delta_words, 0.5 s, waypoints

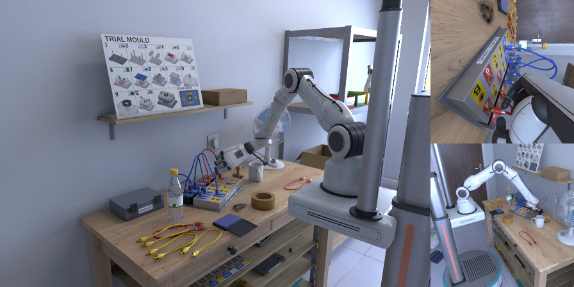R 16 570 1589, -62 63 46, -59 1 -81, 11, tips 23 44 154, 25 90 157, 9 63 98, -14 59 85, -31 57 78. Base. Camera 641, 0 25 97, 100 0 0

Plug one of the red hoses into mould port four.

R left 1 up 2 away 2 tipaway 0 close 3t501502500i500498500m500499508r500499507l501499507 B500500500
